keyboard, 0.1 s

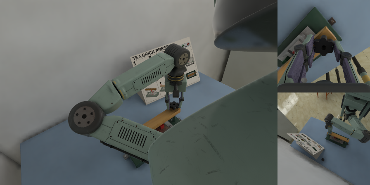R 103 510 486, 0 100 0, 99 0 -15, 40. Base. Camera 665, -8 65 75, 99 12 0

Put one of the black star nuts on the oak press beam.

> e10 x12
